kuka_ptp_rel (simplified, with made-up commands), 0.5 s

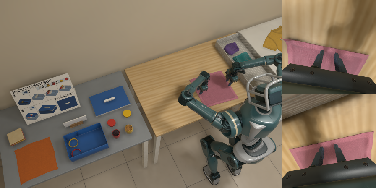R joints 106 31 -116 103 -81 70 -18, 443 -117 834, 0 0 -100, -100 6 0, 33. L joints 100 35 -109 100 -84 76 -31, 461 144 833, -1 0 -100, 100 -6 -1, 33. Torso joints 300. Base. Camera -409 993 2601, 49 -19 -85, -38 -93 -1

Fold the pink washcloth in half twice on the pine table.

R: PTP_REL {A1 -2.28, A2 -0.67, A3 -0.94, A4 -0.95, A5 -1.81, A6 -1.64, A7 0.25}
R: GRIP(0.4)
L: PTP_REL {A1 -2.09, A2 -0.52, A3 -0.93, A4 -0.73, A5 -2.11, A6 -1.89, A7 0.19}
L: GRIP(0.3)
